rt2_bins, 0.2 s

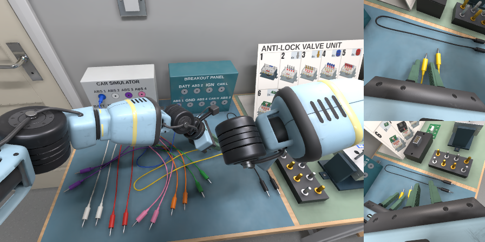R 468 -205 122, 44 -51 -74, -76 -65 0, 23. L 565 -127 16, 13 -66 -74, -98 -18 -1, 23. Base. Head 0 46. Camera 192 0 516, 70 0 -72, 0 -100 0

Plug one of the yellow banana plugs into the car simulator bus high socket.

0 128 128 128 128 128 128 202 128 128 128 127 128 128 255 128 128 128 128 128
